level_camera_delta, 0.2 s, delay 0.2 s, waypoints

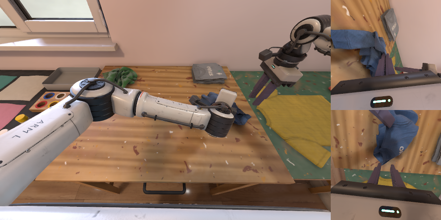R 387 369 365, 0 100 0, 8 0 100, 34. L 246 372 362, 45 47 76, 24 -88 41, 3. Base. Camera 1306, 0 77 63, 100 0 0

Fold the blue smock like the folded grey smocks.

R494502486500530500504 L491493502497499502502 B500500500
